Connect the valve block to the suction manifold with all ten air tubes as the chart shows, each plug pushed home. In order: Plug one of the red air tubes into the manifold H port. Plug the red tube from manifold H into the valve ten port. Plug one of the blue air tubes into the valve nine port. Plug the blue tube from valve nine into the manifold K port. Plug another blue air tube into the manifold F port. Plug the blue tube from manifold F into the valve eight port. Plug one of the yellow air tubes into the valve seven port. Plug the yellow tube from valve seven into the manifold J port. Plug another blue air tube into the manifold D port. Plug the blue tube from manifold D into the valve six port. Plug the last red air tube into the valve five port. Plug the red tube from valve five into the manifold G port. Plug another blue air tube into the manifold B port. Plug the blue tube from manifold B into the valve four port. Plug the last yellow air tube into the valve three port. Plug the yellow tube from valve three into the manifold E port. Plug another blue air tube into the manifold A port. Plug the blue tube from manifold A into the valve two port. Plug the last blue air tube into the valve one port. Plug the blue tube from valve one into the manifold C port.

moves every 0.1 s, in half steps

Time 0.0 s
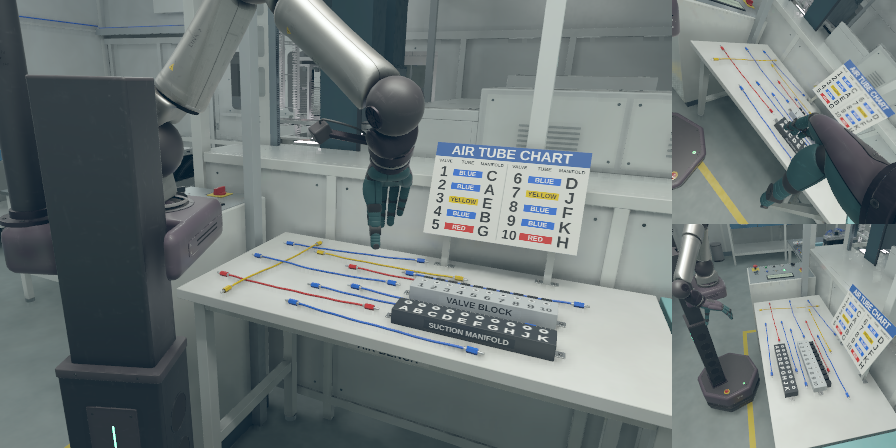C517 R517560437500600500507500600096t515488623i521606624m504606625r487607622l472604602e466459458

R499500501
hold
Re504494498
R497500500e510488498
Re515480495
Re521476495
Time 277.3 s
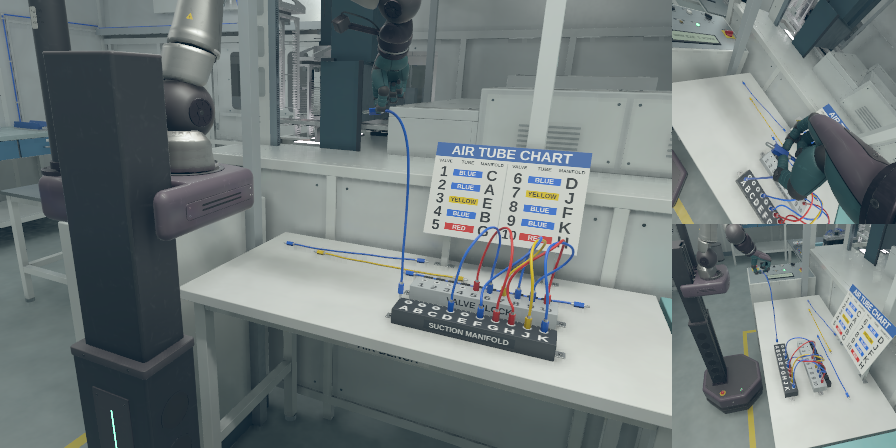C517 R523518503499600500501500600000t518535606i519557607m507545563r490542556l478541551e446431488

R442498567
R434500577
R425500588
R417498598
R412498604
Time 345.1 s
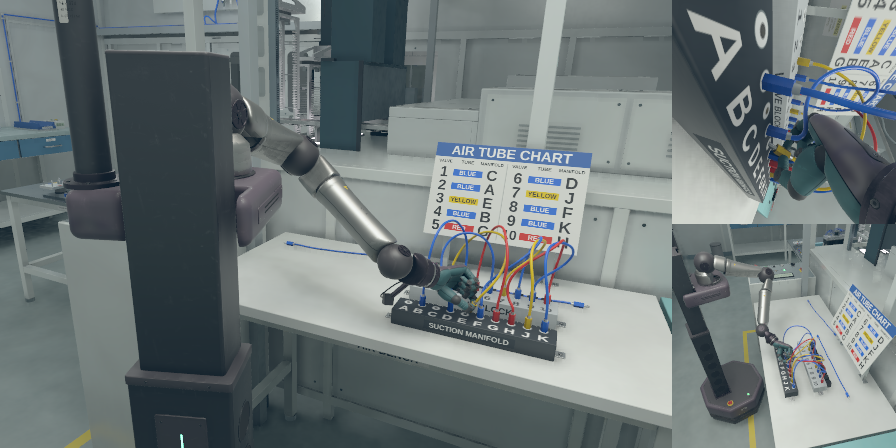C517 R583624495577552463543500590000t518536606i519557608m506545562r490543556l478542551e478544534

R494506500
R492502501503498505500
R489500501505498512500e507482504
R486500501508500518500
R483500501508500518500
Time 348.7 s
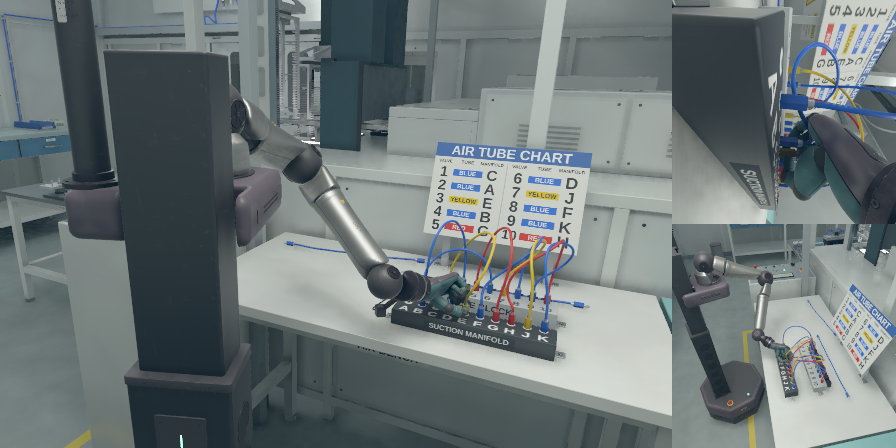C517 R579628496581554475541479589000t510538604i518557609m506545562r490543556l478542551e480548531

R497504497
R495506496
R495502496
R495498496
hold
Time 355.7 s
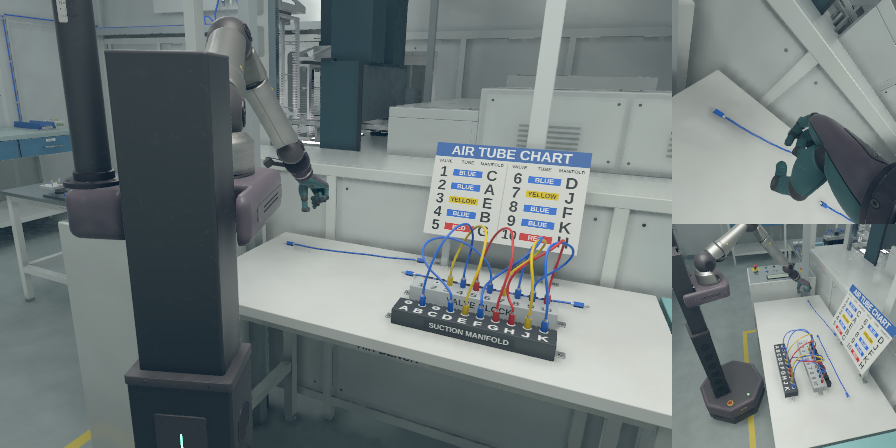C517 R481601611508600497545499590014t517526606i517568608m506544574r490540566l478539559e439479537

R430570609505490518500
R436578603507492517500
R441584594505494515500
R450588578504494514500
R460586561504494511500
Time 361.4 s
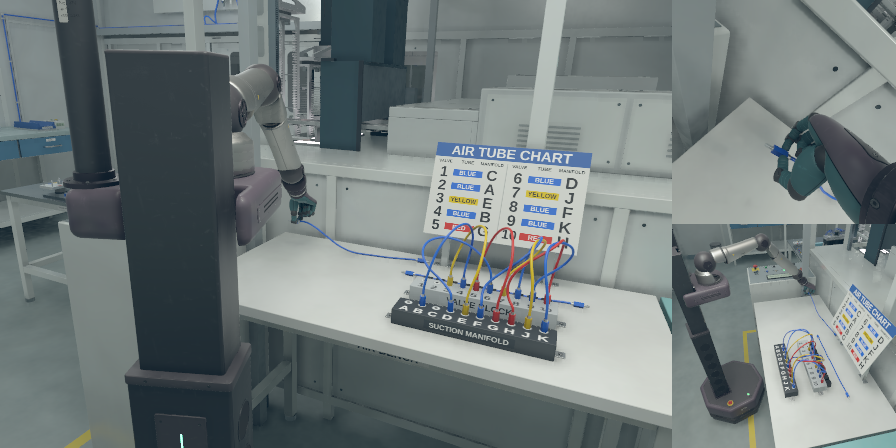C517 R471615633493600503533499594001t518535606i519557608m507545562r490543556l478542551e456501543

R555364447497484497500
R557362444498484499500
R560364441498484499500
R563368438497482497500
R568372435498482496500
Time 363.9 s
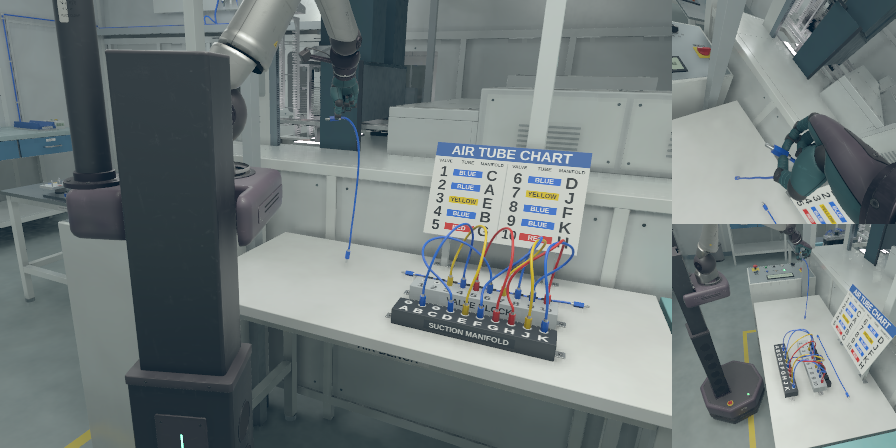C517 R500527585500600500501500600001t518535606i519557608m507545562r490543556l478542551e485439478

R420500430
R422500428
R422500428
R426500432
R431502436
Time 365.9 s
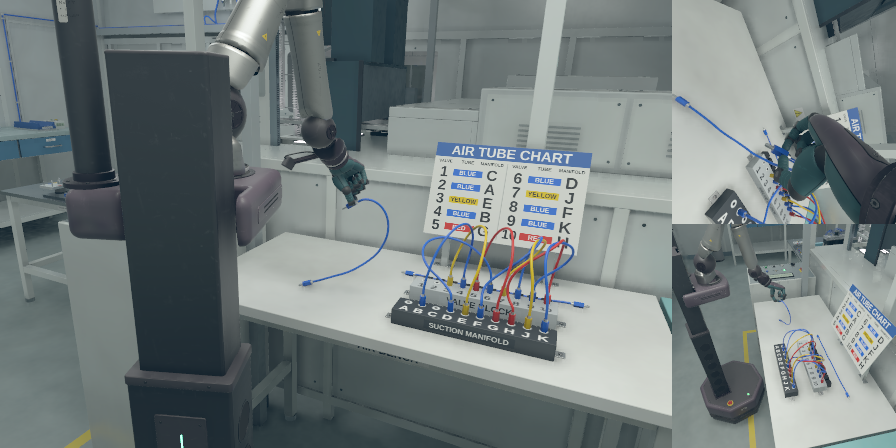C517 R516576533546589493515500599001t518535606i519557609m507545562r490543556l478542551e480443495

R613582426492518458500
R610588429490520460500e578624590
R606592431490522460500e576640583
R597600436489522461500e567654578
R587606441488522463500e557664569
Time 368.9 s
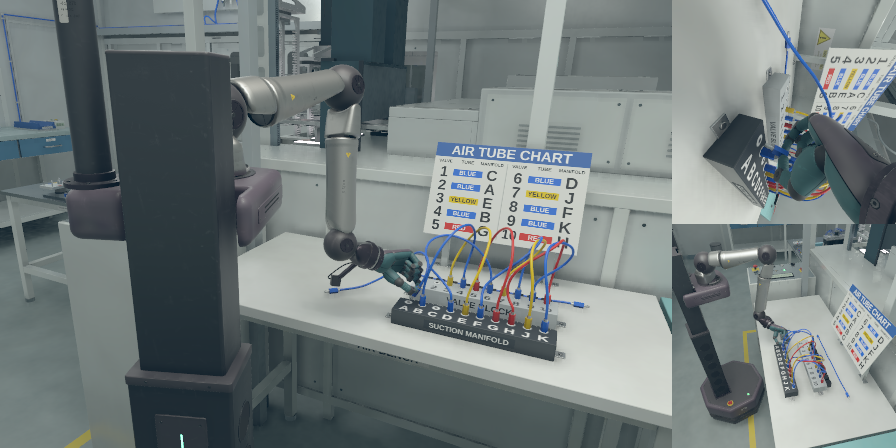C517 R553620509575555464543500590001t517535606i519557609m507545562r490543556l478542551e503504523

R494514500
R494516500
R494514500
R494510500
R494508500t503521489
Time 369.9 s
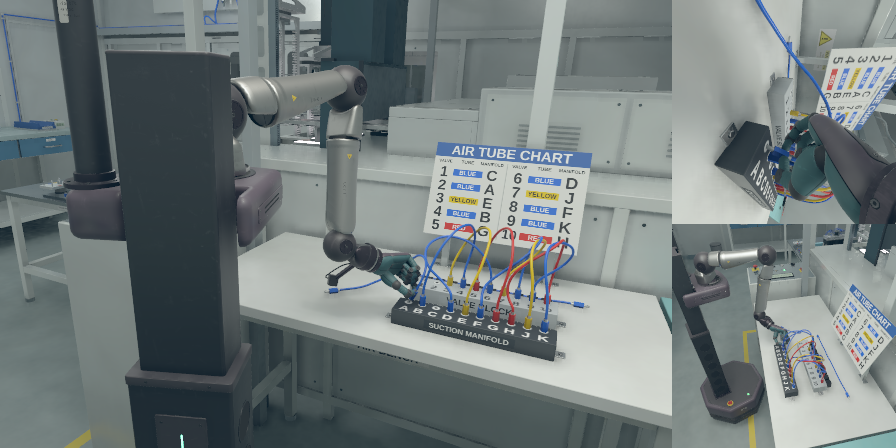C517 R551623510572561465544500590001t516535606i519557609m507545562r490543556l478542551e504504522

R480502501507498517500
R477504501508498518500
R476504503508498518500
R475506502507500517500t505522486i506477478
R480508498502500507500
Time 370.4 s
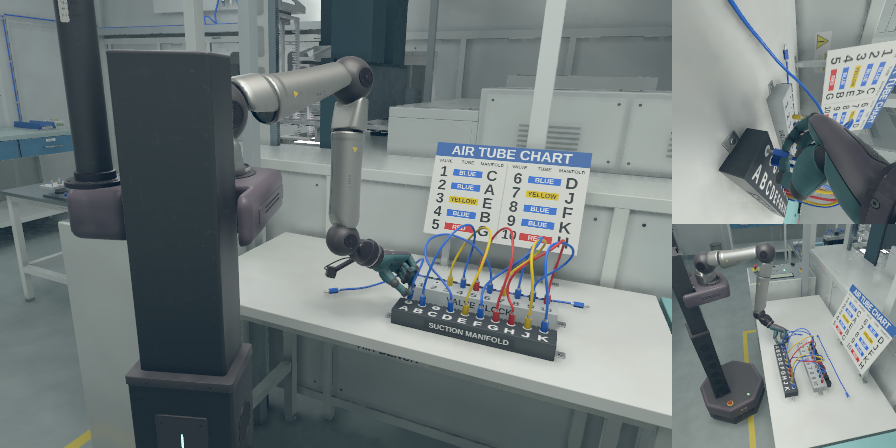C517 R548624511565570470543499590002t514534608i518557608m507545562r490543556l478542551e507500519

R486508495495500496500t507526481i506476482
hold
R494504495495500496500
hold
hold
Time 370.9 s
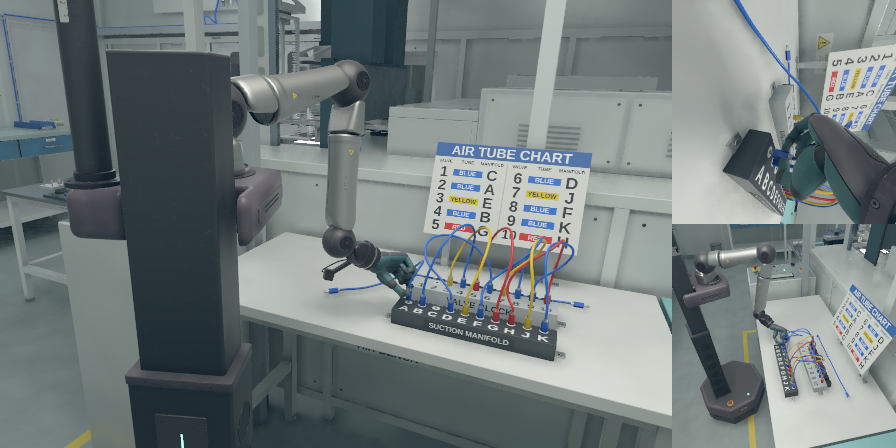C517 R548624512567567468543499590002t514534608i518557609m507545562r490543556l478542551e506502521

hold
R495504493
R498508496502500501500
R500512497506500502500
R501512496509500502500
R500514497509500502500
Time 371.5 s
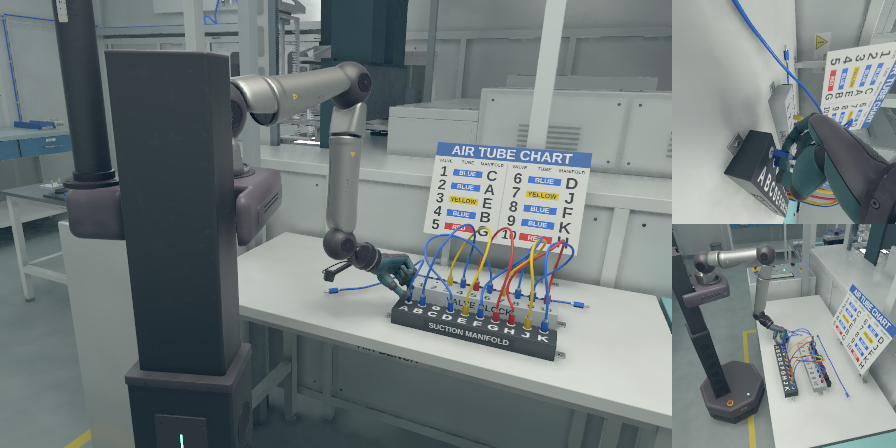C517 R548625511567568470543497590001t514534608i518557609m507545562r490543556l478542551e507503520

R500514497503500503500
R498516499496500499500
R496516499492500493500
R494516498495500488500
R494510495505500486500
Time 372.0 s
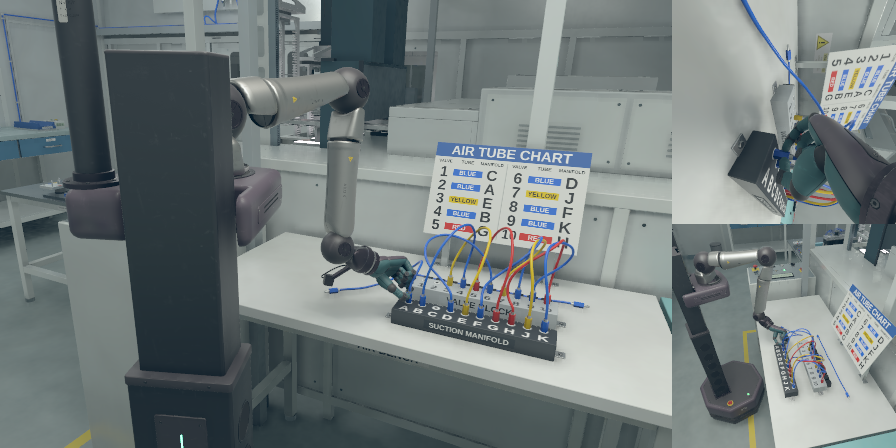C517 R548626512570565470543496590002t513534608i518557609m507545562r490543556l478542551e506505521

R495510493512500489500
R498512493514500499500
R501514493512500508500
R500516494502500510500
R501516496495500506500i506475481
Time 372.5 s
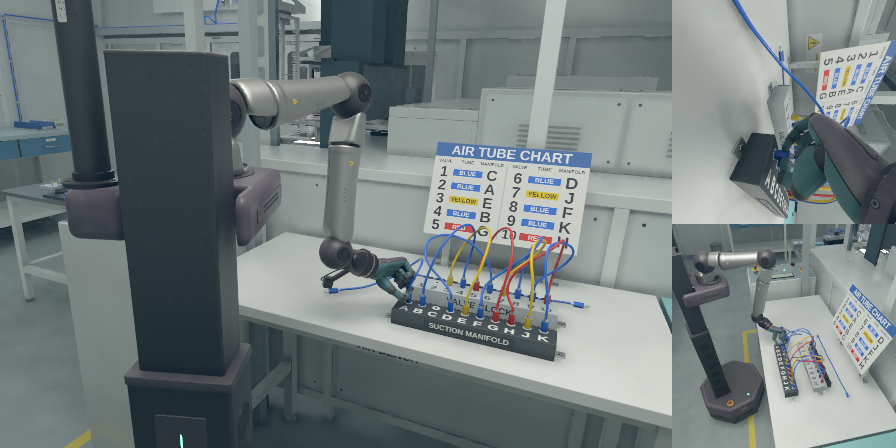C517 R548626512570566475543489589001t512534607i518557609m507545562r490543556l478542551e507508520

R500516497492500503500
hold
hold
hold
R500502497
hold
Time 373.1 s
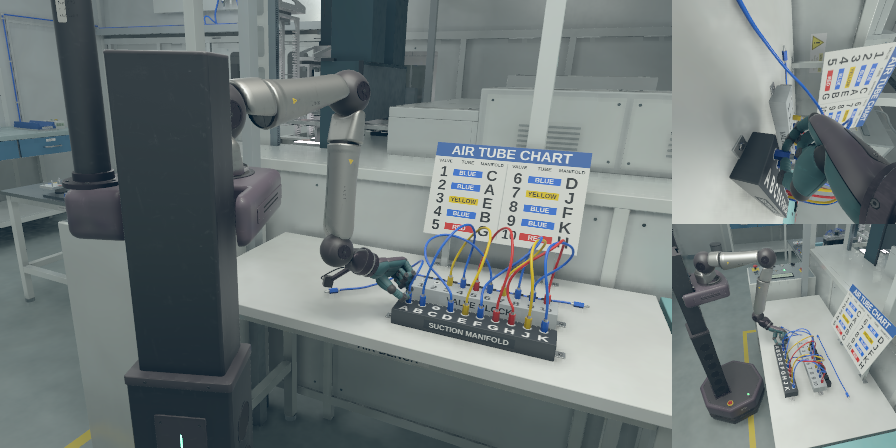C517 R548626512569567472543492590001t513534607i518557609m507545562r490543556l478542551e506507521

R501500496
R500496494
hold
hold
R500496497
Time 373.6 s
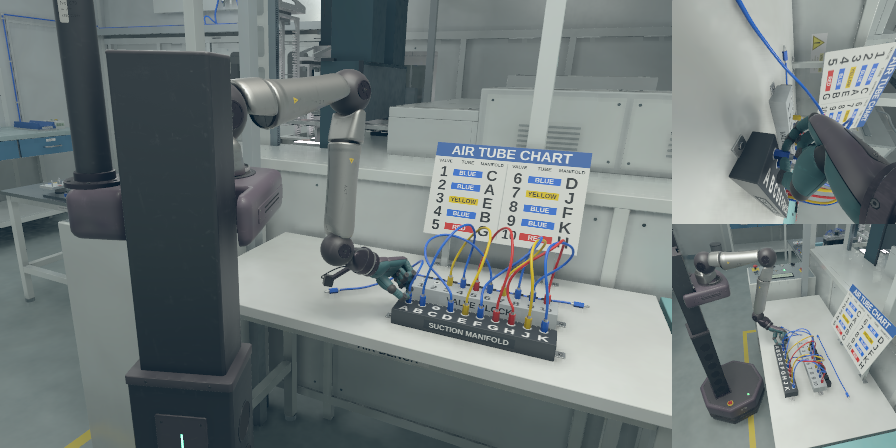C517 R548626512569567472543493590001t513534607i519557609m507545562r490543556l478542551e506506521

hold
hold
Rt507524484i505478483m500500501r500500501
R500498497t505512492i502490492m500499505r500499502l501498502
R498500496t504499498i499505497m500499506r500499505l500499504
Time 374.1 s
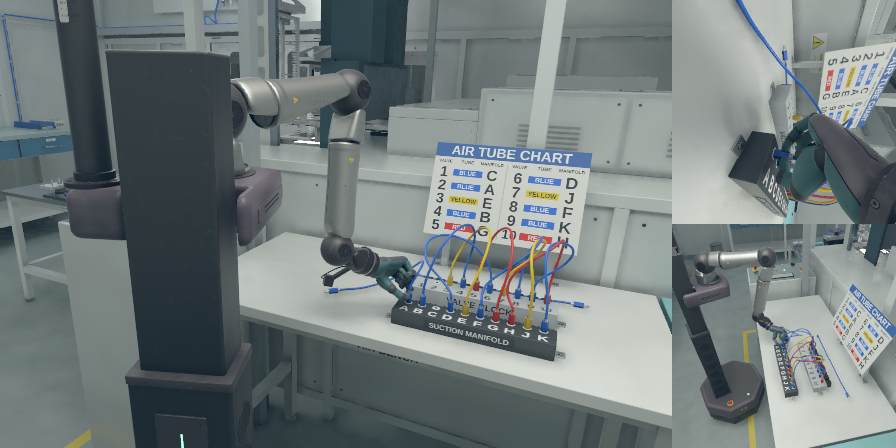C517 R548626511569567472543493590001t514534607i518557608m507544565r490542557l479540552e506506521

Rt503492499i498511499m500498508r500498506l500498505
Rt503491500i499512500m500500506r500499505
R497498500i499508501m500500506r500499504l500500502
R493496502t501498500i500502500r500500505l501500502
R489490504i500499500r500500505
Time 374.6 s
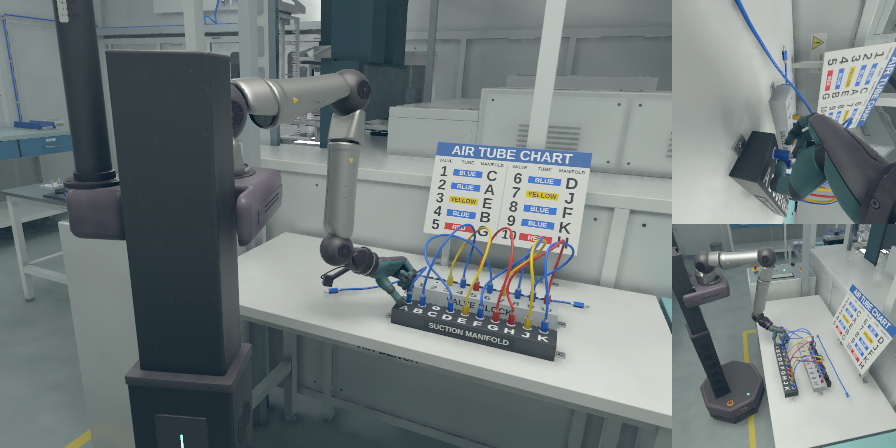C517 R547626511569567472543493590015t518526606i517569608m507543574r490540565l478539557e506506521

R481482507t500501500r500500505l501500502
R472474510502500501500r500500502l500500502
R460464515503500505500r500500499
R450454520506500511500
R439444527510500516500r500500498
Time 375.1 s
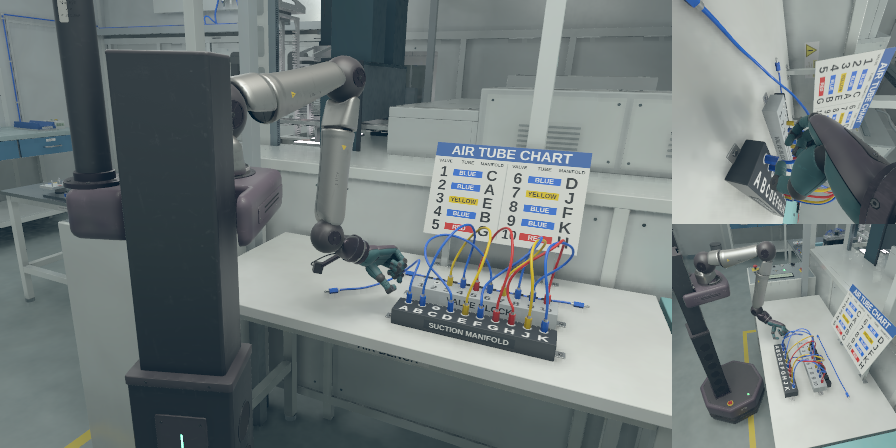C517 R540619515567570474544492590014t518527607i517568608m507543575r490540567l478539560e503499522

R434438530511500521500e485412484
R431436530514500523500
R434440530513500522500
R448452523511500518500
R463466515508500512500
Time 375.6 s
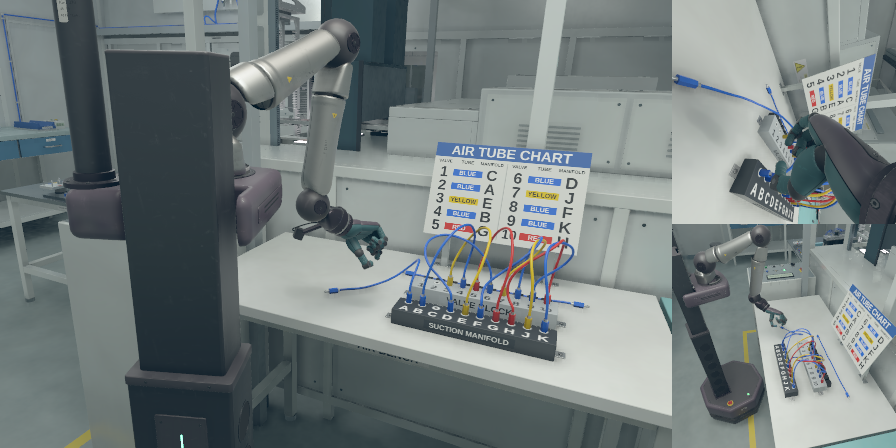C517 R526607522555581481545491589014t518527607i517568608m507543575r490540566l478539560e499481519

R481482507
R490492502
hold
hold
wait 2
R502500501502500501500
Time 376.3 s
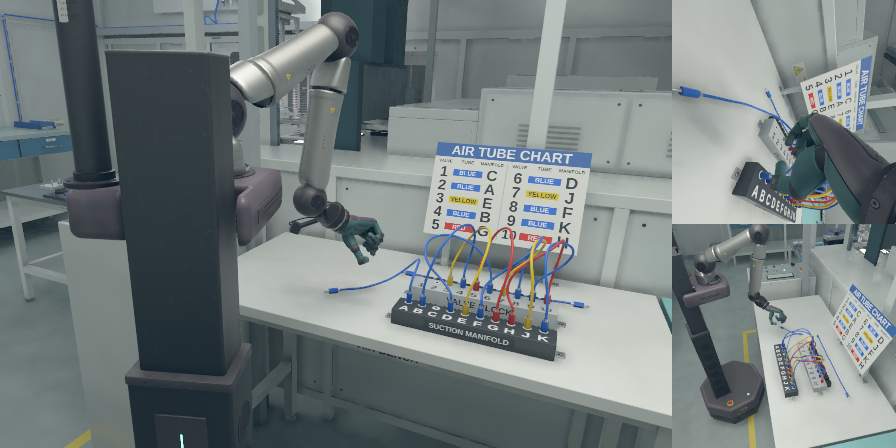C517 R524606522554582482545490589014t518527607i517568608m507543575r490540566l478539560e498478518

R501502511505496504500
R499504526509492505500e497504503
R497508543515486508500e496508507
R494512556518480510500e494512513
R490514569522474514500e498514511
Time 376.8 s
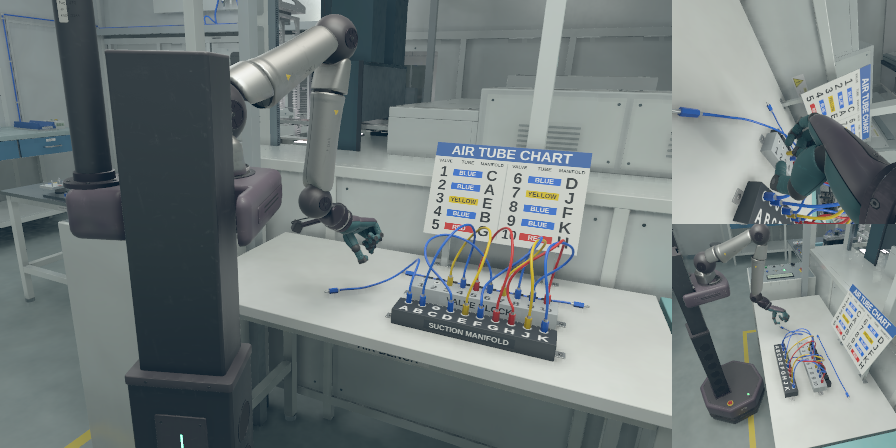C517 R524608531551586493538485591014t518527607i517568608m507543575r490540566l478539560e498479519

R483516573523470520500e492516515
R477518578523466523500e492518515
R469522574519462527500e491520516
R462526568515458529500e493522517
R455526557509456532500e491524519
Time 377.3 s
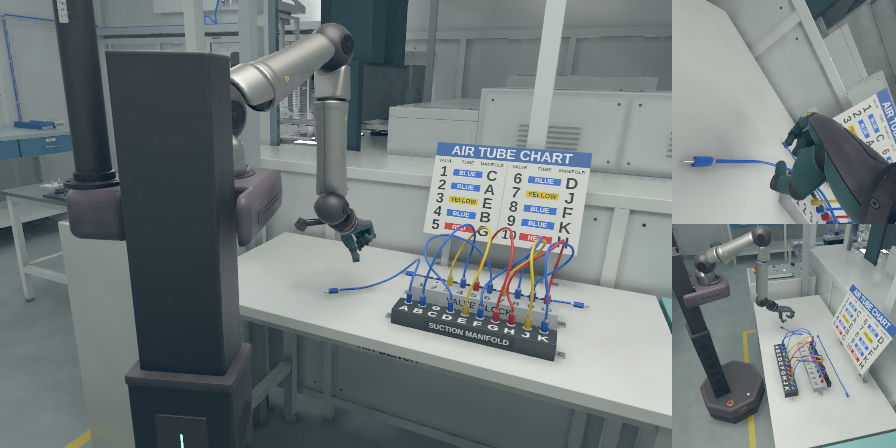C517 R517613548532593517516477596014t518527607i517568608m507543575r490540566l478539560e496483522

R453530541502454531500e490524520
R453532526495456530500e490524518
R457532510488456529500e488524516
R462532498483460528500e488522516
R469530486479462524500e490520515
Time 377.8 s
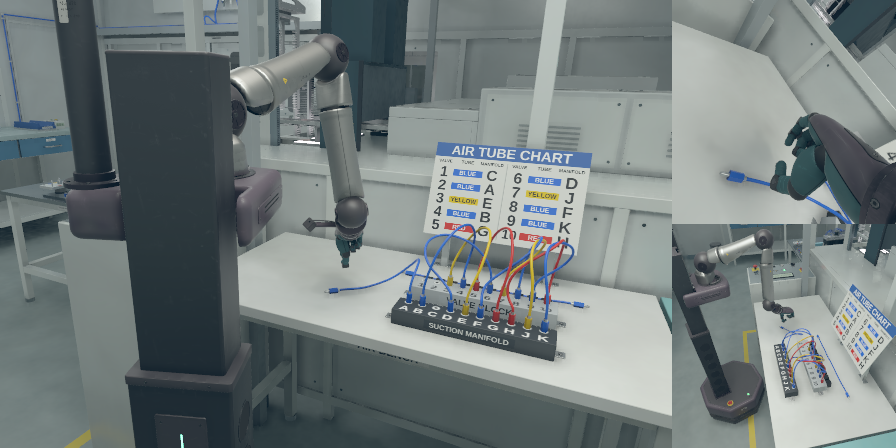C517 R507620552505598517489483598014t518527607i517568608m507543575r490540566l478539560e494488526

R477530477477468520500e490520515
R483526471477472514500
R490522469478476510500
R494516473481480507500
R499512480485486505500
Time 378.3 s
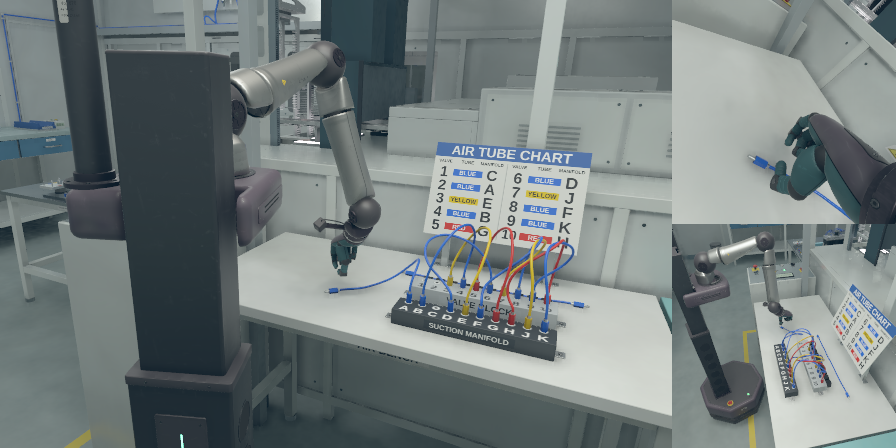C517 R504626547494600501471497596014t518527607i517568608m507543575r490540566l478539560e492492529

R499506486490492502500
hold
R498500496
hold
hold
R497512497499500502500
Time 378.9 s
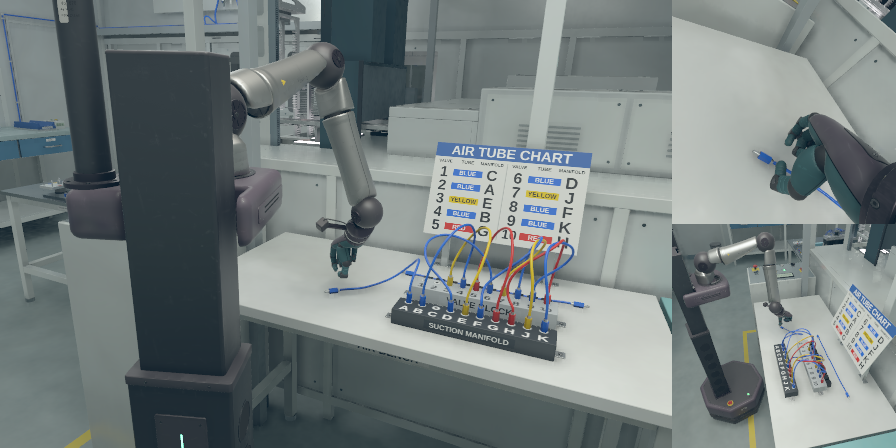C517 R504626545493600498469500595014t518527607i517568608m507543575r490540566l478539560e492492529

R493528496499500504500
R490548496
R490558496499500504500
R493556496
R495546496
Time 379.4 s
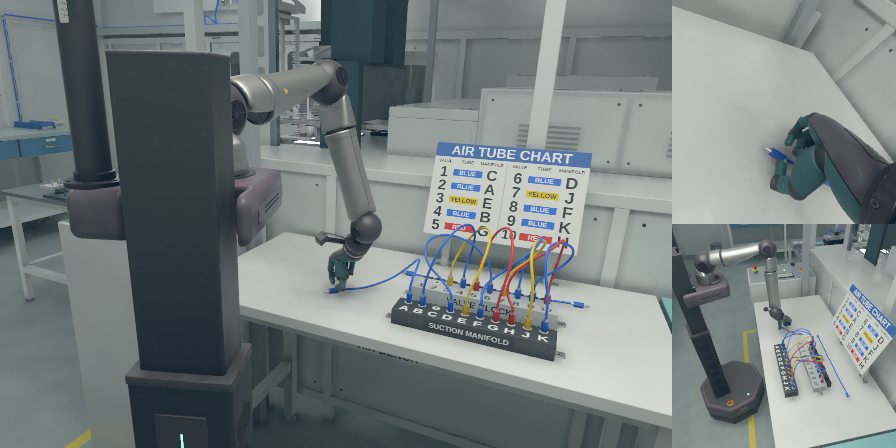C517 R502637545490599496469500595014t518527607i517568608m507543575r490540566l478539560e494501530

R497530497
R498518499
hold
hold
R500500497
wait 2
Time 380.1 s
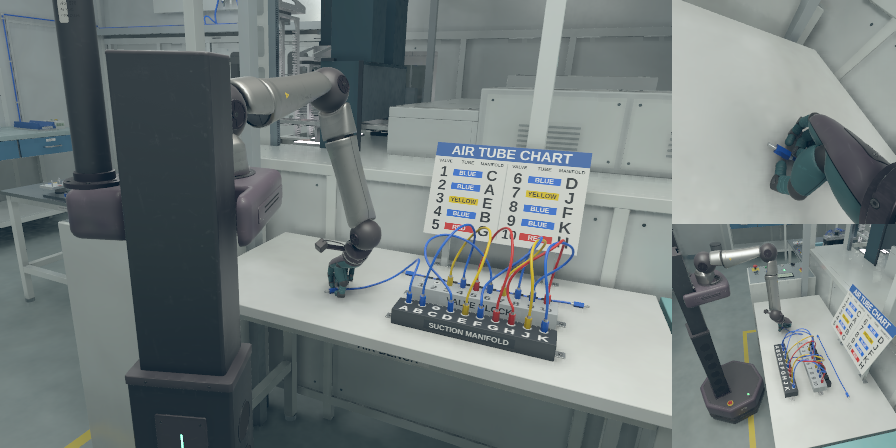C517 R502640545491599497469500595014t518527607i517568608m507543575r490540566l478539560e495505530

Rt500505500i501495500
hold
Ri501495500
Ri500495500
Rt500501500i500495500
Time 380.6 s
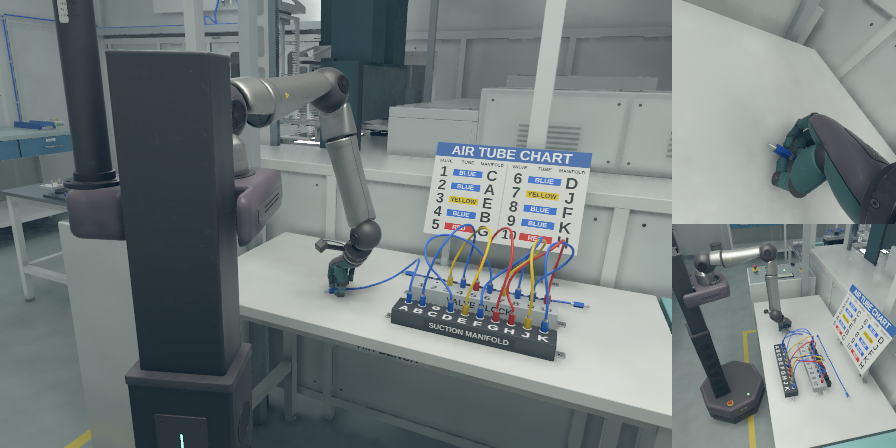C517 R502640545491599497469500595006t518532607i518562608m507543575r490540566l478539560e495505530

R497500497t500501500i500495500
Rt500502500i500499500
R498498499t501508496i502492496m500500498r500500498l501500499
R498496499t502517491i503485490m500500497r500500497l501500497
R500490500t503522485i505479484m500500497r500500497
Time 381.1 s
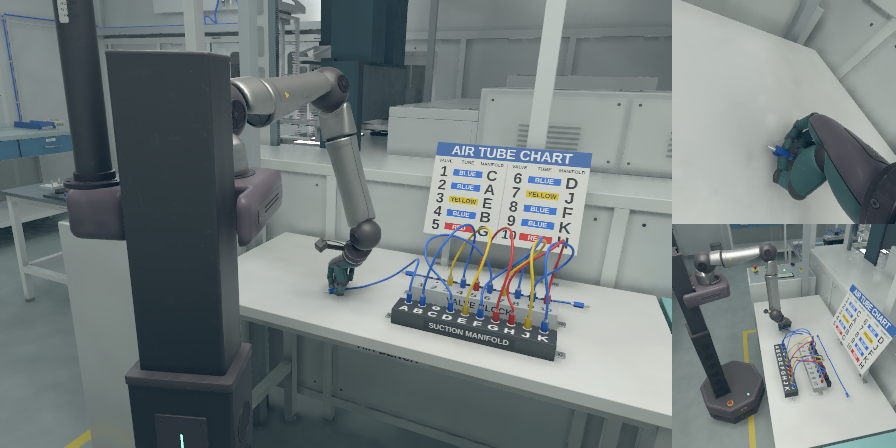C517 R502640545491599497469500595001t518534605i520557607m507543572r490540564l479539558e495505530

R500478497t503521487i504481486m500500497r500500497l501500497
R501468498t503522487i504479486m500500497r500500497l500500498
R500462500m500500497r500500497l500500498
R498464499m500500497r500500497l500500498
R498476499t503521486i505478485m500500497r500500497l500501498
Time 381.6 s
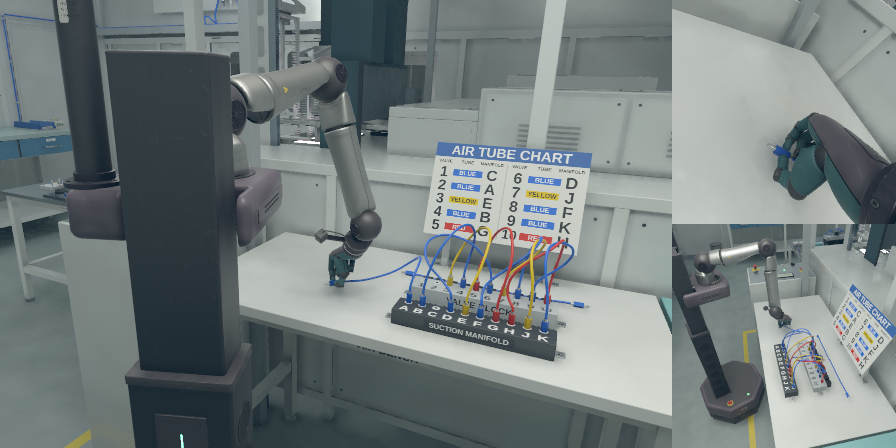C517 R502633545491600497469500595000t518535606i518557607m507544568r490540560l479539554e493500530

hold
R498496499m500500497r500501498l500501498
hold
hold
R513488498502504494500i505478484m500501498r499501499l500501499
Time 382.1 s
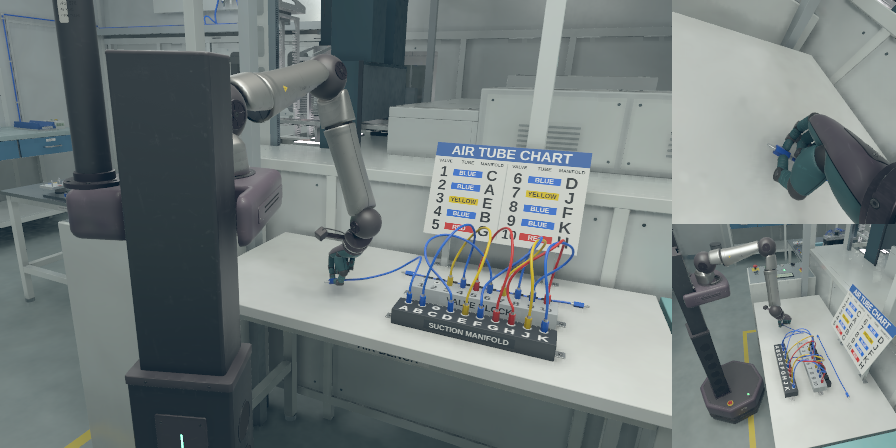C517 R502633545491600497469500595000t518535606i518557608m507544564r491541557l478541552e493498530

R527476497505508488500
R558460495507518474500
R582452495509526463500r500501499
R604450493510534453500e477456501
R614454494508538446500
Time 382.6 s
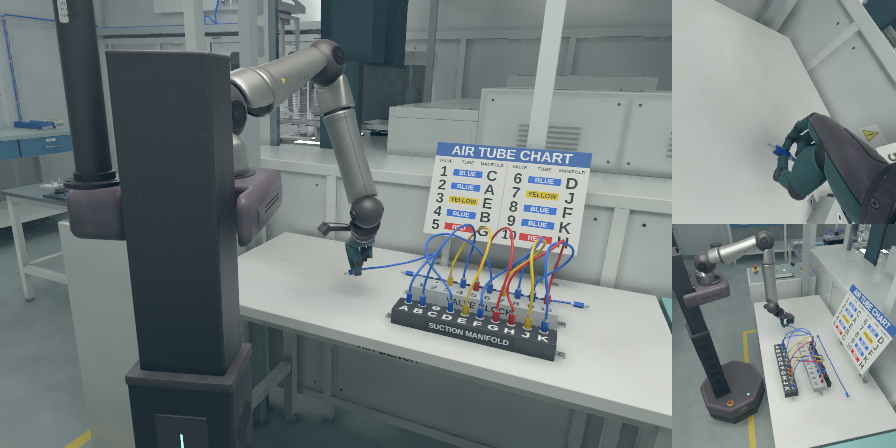C517 R518624544514599502485500599000t518535606i519557608m507545563r490542556l478542551e492491528

R621462492505538443500
R623466494502540440500
R624472492499540441500
R624476492496540441500
R626482493492538442500
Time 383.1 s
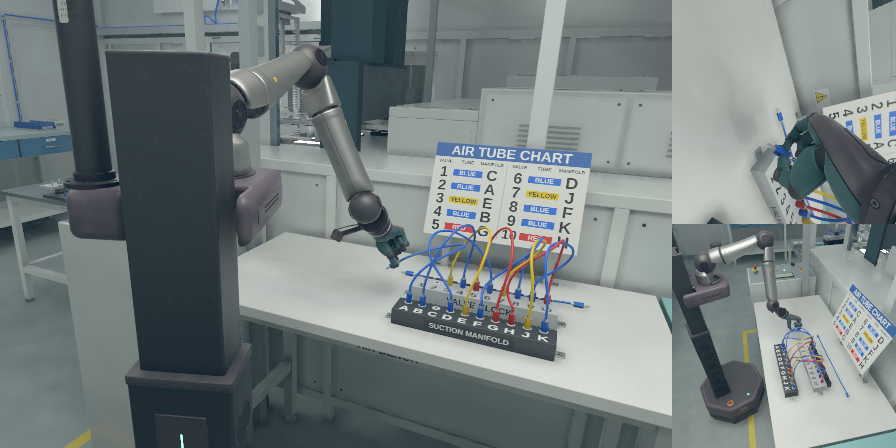C517 R547617543553585492515500599000t518535606i519557608m507545563r490542556l478542551e482493534

R626488493489538443500
R620496494487536446500
R610504493485534450500
R590514494486528461500
R569522494490520469500
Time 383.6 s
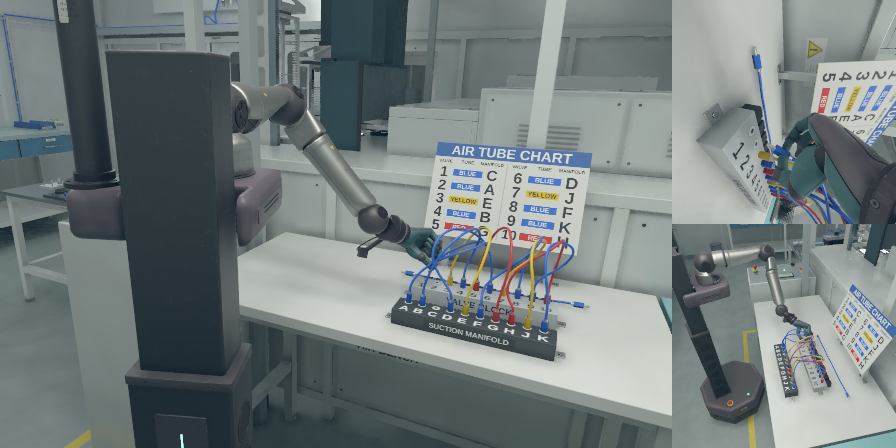C517 R570617540573562471537500593000t518535606i519557608m507545563r490542556l478542551e469515542

R544522496493512481500
R525518496
R511510499
hold
R501502498
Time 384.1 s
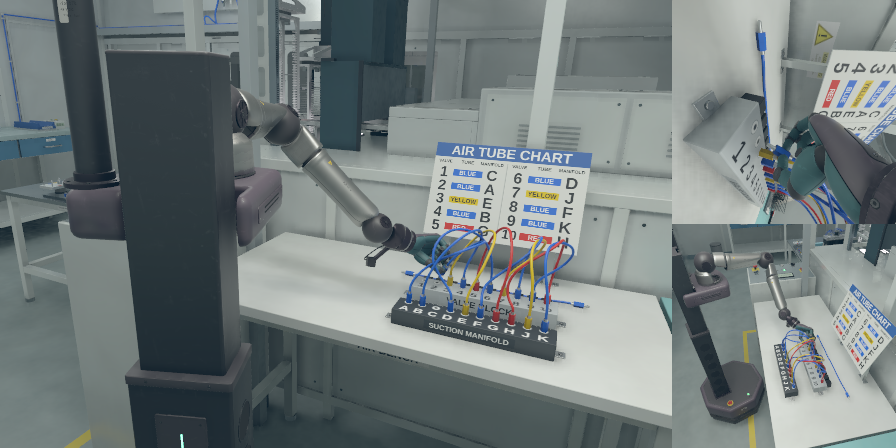C517 R576620540576555465542500591000t518535606i519557608m507545563r490542556l478542551e466526542

hold
hold
R500508497500502497500
R498516496498502496500
R497520497
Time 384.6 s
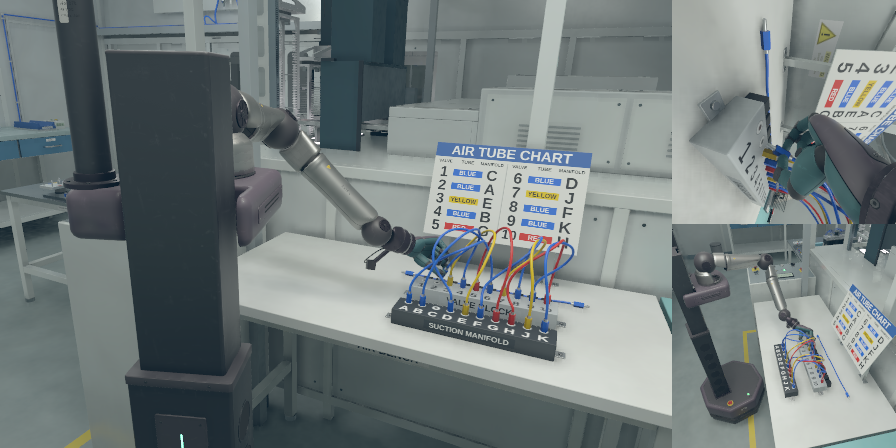C517 R576622539576554464543500590000t518535606i519557608m507545563r490542556l478542551e465529542

R498516499
R498512499498500499500
R497510500
R493508502
R493508502
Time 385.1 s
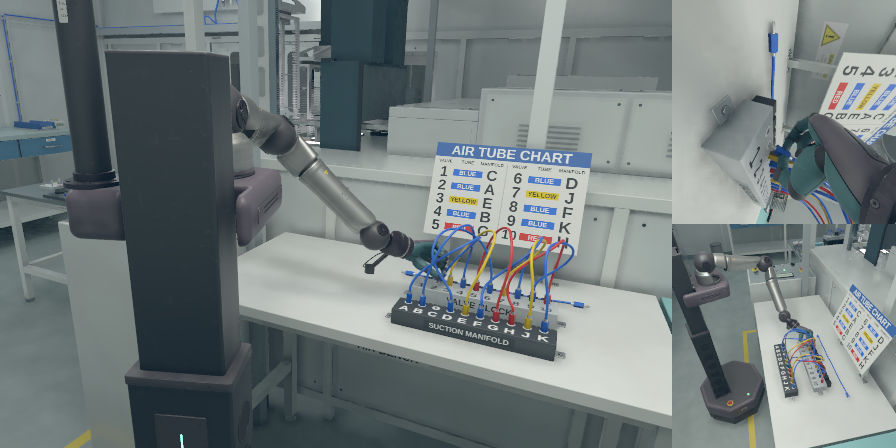C517 R576624540577553464543500590000t518535606i519557608m507545563r490542556l478542551e463533542

R492504501503500505500
R489502501505500512500
R486502501508500518500
R485502502510500519500t503521487i505478483r500501499
R482502503510500519500
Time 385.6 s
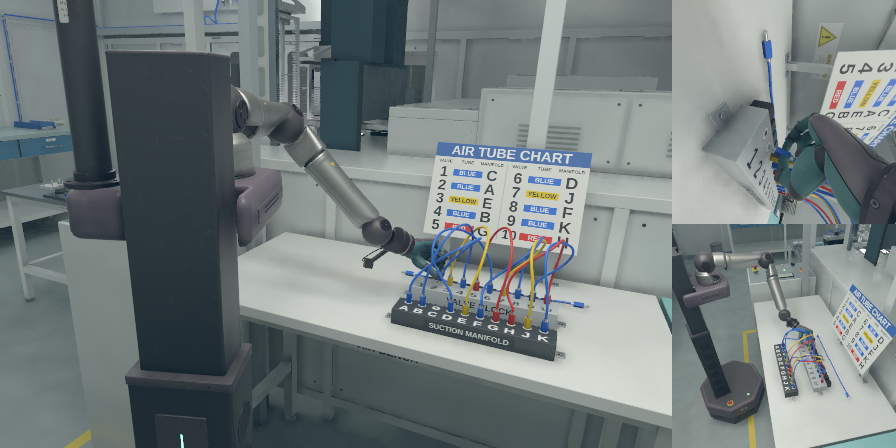C517 R574624540571561466543500590001t517535606i519557608m507545563r490543556l478542551e468526542

R482502503510500519500
R480504504508500521500
R479506503508500518500t505522485i506478481
R483508501502500507500
R486508498495500496500
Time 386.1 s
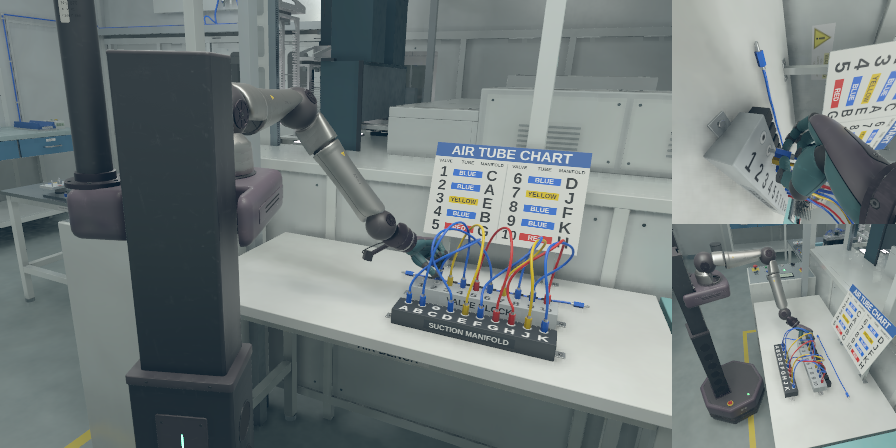C517 R573624541566569469543499590001t515535607i518558609m507545563r490543556l478542551e476517540

R487508499
hold
hold
hold
hold
R489510498500500497500
